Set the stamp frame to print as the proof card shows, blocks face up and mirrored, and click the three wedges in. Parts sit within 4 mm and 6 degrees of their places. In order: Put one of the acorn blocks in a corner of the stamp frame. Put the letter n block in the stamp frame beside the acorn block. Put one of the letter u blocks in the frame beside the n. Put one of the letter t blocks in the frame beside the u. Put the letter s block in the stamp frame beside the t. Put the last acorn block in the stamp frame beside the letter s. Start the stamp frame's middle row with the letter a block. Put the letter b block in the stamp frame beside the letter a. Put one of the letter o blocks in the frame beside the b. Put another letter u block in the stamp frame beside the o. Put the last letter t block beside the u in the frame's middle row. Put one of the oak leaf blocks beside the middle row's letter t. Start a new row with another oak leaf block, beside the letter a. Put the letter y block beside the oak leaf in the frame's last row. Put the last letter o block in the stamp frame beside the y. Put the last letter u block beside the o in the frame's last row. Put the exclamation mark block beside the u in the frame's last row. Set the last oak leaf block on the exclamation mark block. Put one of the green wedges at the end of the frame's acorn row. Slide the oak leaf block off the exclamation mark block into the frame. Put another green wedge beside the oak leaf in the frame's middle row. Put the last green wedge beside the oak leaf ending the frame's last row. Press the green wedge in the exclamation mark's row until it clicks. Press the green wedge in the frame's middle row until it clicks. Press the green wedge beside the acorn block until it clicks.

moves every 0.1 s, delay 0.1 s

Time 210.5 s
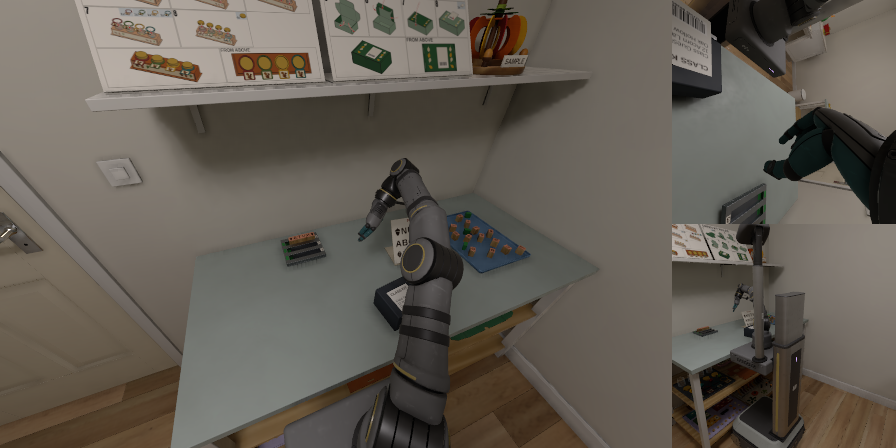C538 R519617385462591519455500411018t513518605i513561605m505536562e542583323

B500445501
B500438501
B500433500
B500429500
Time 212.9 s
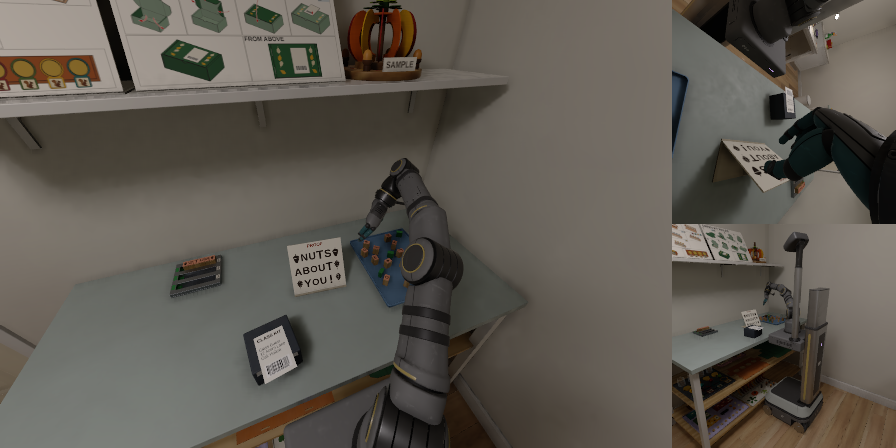C538 R519617385462590519455500411018t513518605i513561605m505536562e543584324

B500493500
B500492500
B500491500
B500490500
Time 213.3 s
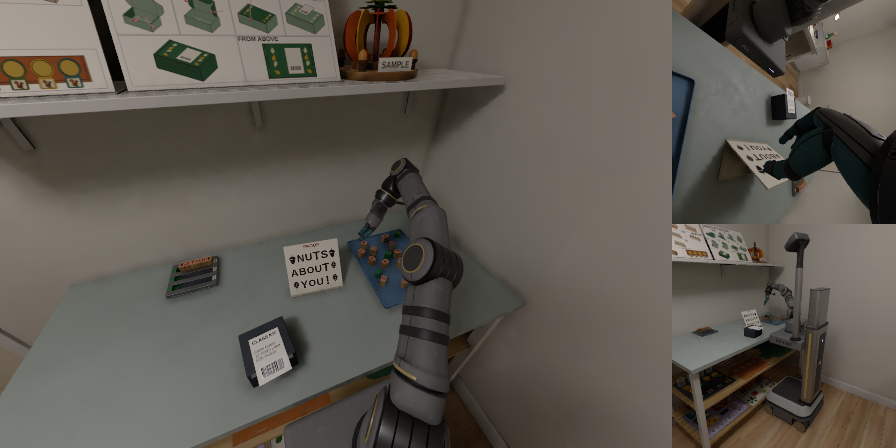C538 R519617385462590519455500411018t513518605i513561605m505536562e543584323

B500489500
B500489500
B500489500
B500489500
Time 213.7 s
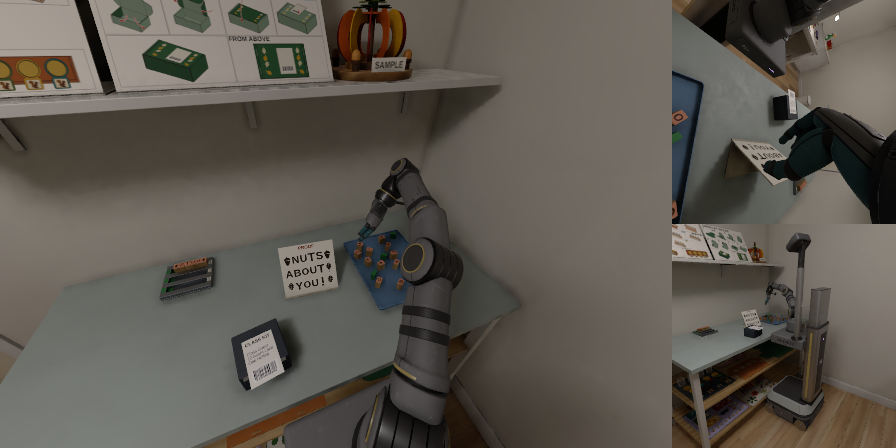C538 R519617385462590519455500411018t513518605i513561605m505536562e542584323

B500488500
B500488500
B500488500
B500489501
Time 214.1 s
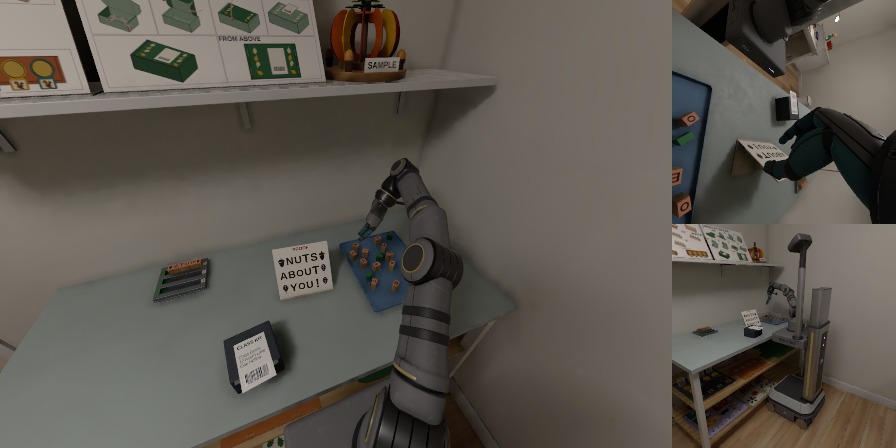C538 R519617385462590519455500411018t513518605i513561605m505536562e542584323

B500489501
B500489500
B500489500
B500490500
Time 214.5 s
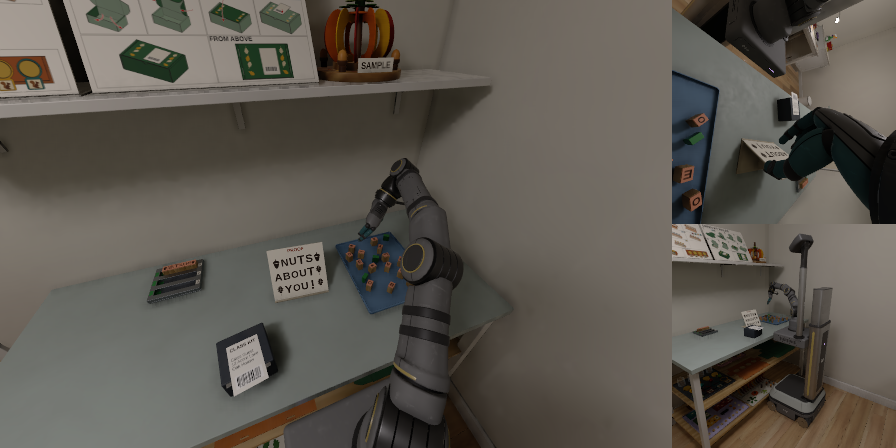C538 R519617385462590519455500411018t513518605i513561605m505536562e542584323

B500490500
B500491500
B500492500
B500493500
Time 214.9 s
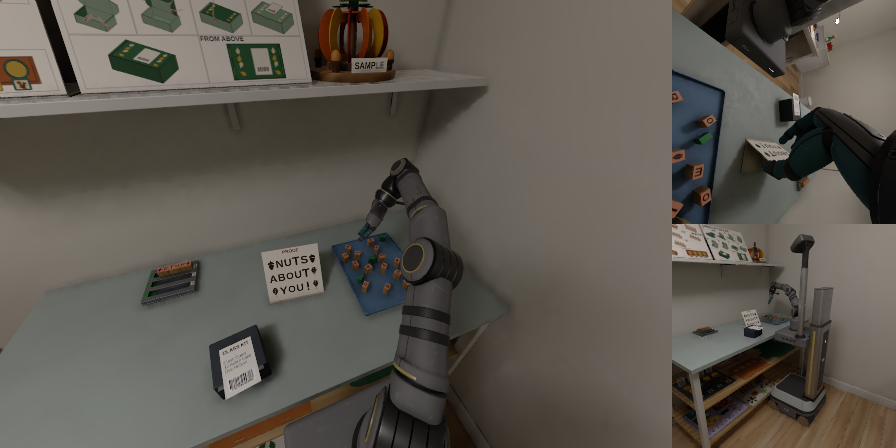C538 R519617385462590519455500411018t513518605i513561605m505536562e543584324

B500493500
B500493500
B500494500
B500496500
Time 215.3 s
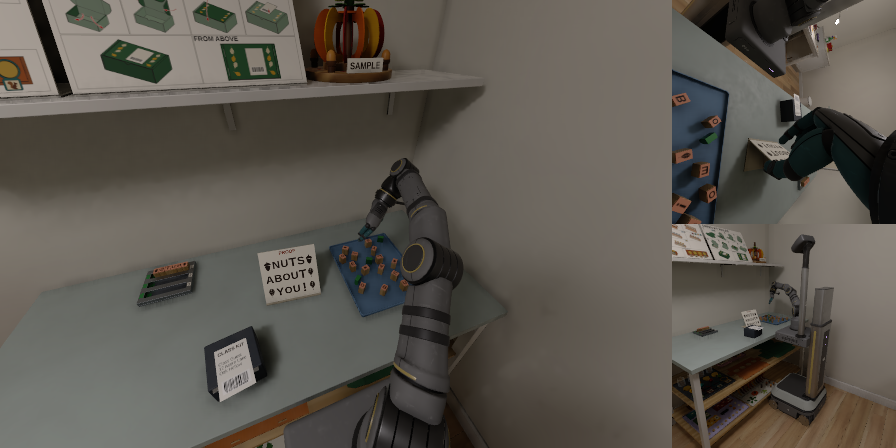C538 R519617385462590519455500411018t513518605i513561605m505536562e543584324

B500497500
hold
B500499500
hold
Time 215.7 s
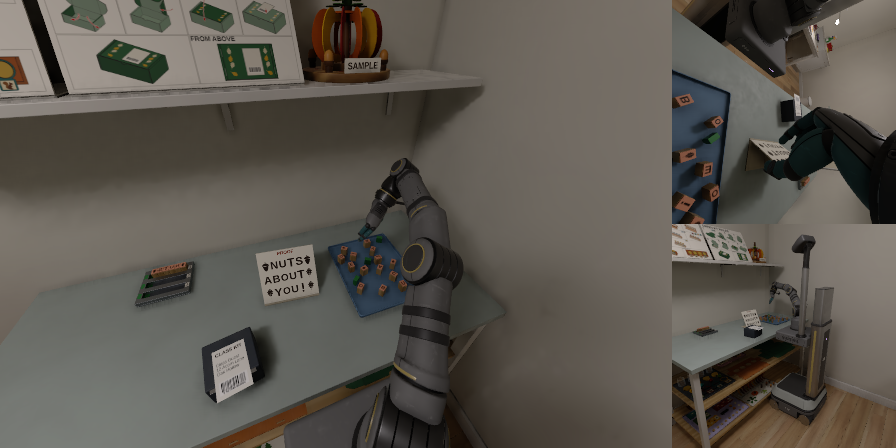C538 R519617385462590519455500411018t513518605i513561605m505536562e543584324

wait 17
R498508500499500500500
R495518500498500499500
R491533500496500498500
R487544500495500497500
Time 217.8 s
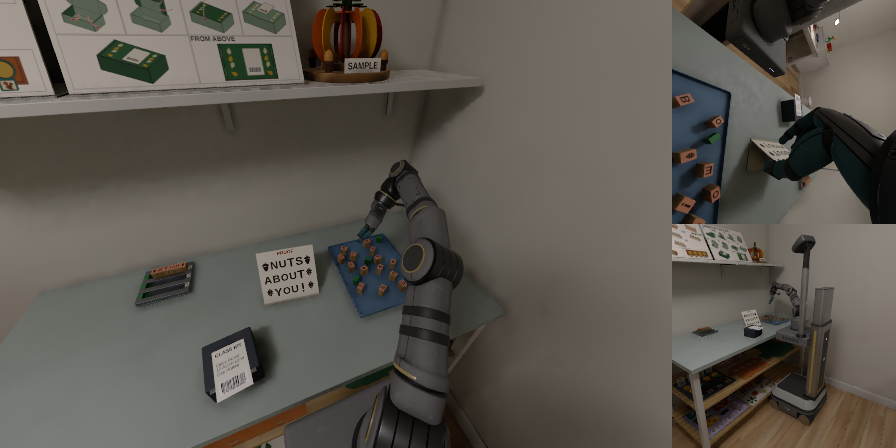C538 R518620385462591518455499411018t513518605i513561605m505536562e543584324

R485554500494500497500
R485558500494500497500
R485555500494500497500
R486548500495500497500
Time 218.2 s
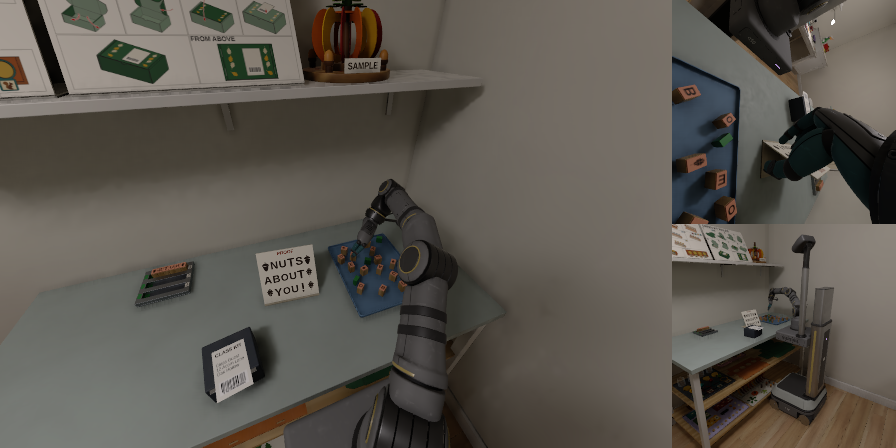C538 R514634385465593513455496411018t513518605i513561605m505536562e543588326

R490537500496500497500
R493526500
R496514500499500499500
hold
